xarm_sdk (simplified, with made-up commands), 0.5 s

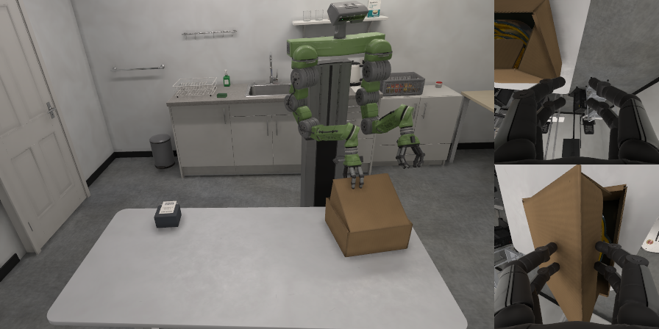R 501 -63 245, 39 -1 -92, -92 0 -39, 57, tips 19 -37 146, 18 36 147, -18 36 147, -18 -37 147. L 497 219 314, 53 -1 -85, 3 100 0, 35, tips 18 26 147, 18 -25 147, -18 -26 146, -18 25 146. Base. Camera 1771 -675 1102, -88 7 -47, 12 99 -6
right.set_servo_cartesian([501.1, -62.7, 245.5, -157.4, -0.2, -90.3])
right.set_gripper_position(383)
right.move_thumb(18.5, -36.6, 146.3)
right.move_index(18.4, 36.1, 146.5)
right.move_middle(-18.4, 36.1, 146.7)
right.move_ring(-18.4, -36.6, 146.6)
left.set_servo_cartesian([497.0, 218.8, 314.4, 179.9, 31.8, 178.3])
left.set_gripper_position(234)
left.move_thumb(18.3, 25.6, 146.8)
left.move_index(18.4, -25.2, 146.6)
left.move_middle(-18.4, -25.5, 146.4)
left.move_ring(-18.4, 25.2, 146.1)
base.move(0.0, 0.0, 0.0)

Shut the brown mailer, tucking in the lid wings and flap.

right.set_servo_cartesian([489.1, -62.7, 217.2, -150.3, 0.3, -90.4])
right.set_gripper_position(288)
right.move_thumb(18.5, -34.3, 147.0)
right.move_index(18.4, 33.6, 146.3)
right.move_middle(-18.4, 32.7, 146.5)
right.move_ring(-18.4, -34.5, 146.7)
left.set_servo_cartesian([497.2, 218.5, 314.9, 179.9, 31.7, 178.3])
left.set_gripper_position(235)
left.move_thumb(18.2, 25.4, 146.0)
left.move_index(18.4, -25.2, 146.1)
left.move_middle(-18.4, -26.3, 146.3)
left.move_ring(-18.4, 25.3, 146.1)
base.move(-0.1, 0.1, 0.0)
